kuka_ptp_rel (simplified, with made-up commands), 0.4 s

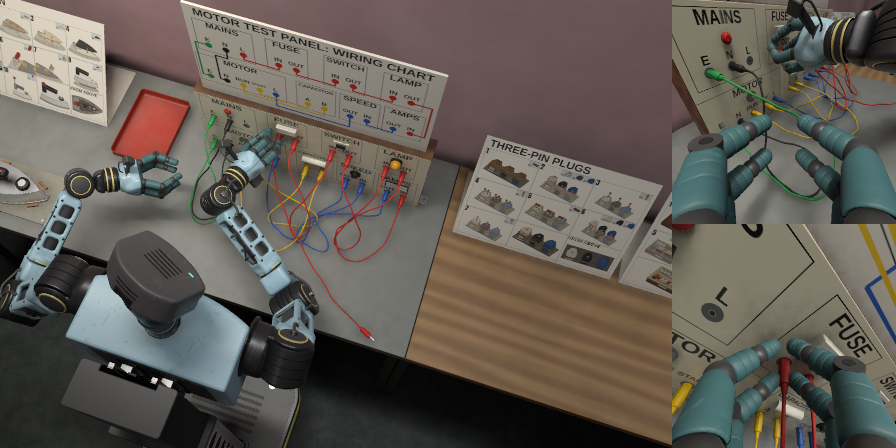R joints 33 -6 -52 91 -47 -79 104, 599 9 191, 96 -21 -20, 0 -68 73, 4, tips 18 -10 131, 19 10 131, -19 11 131, -19 -11 131. L joints -17 37 17 125 96 -58 38, 447 208 160, 55 -78 -29, -82 -58 -1, 22, tips 19 19 131, 19 -19 131, -19 -19 131, -19 19 131. Torso joints 662. Base. Camera -172 -384 1682, 38 10 -92, 32 -95 2

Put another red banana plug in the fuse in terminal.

R: PTP_REL {A1 -0.12, A2 -0.32, A3 0.01, A4 0.57, A5 -0.16, A6 -0.97, A7 -0.57}
R: GRIP(35.2)
R: SET_thumb({thumb_x 0.0, thumb_y -10.0, thumb_z 0.0})
R: SET_index({index_x 0.0, index_y 11.0, index_z 0.0})
R: SET_middle({middle_x 0.0, middle_y 20.0, middle_z 4.8})
R: SET_ring({ring_x 0.0, ring_y -19.6, ring_z 4.8})
L: PTP_REL {A1 -0.52, A2 -0.13, A3 0.43, A4 0.54, A5 0.04, A6 -0.02, A7 0.00}
L: GRIP(22.5)
SET_base({forward 0.3, left 0.1, turn_left 0.00})
